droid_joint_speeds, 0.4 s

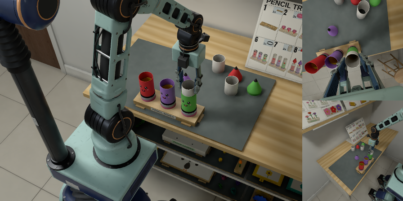R joints 14 10 2 126 0 44 -12, 384 -75 174, 0 1 -100, 1 -100 -1, 51. Torso joints 340. Base. Camera -486 -511 1189, 55 38 -74, 50 -86 -8

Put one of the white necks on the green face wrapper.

[0.00, 0.00, 0.00, 0.00, 0.00, 0.00, 0.00, 0.54, 0.000, 0.000, 0.000, 0.000]
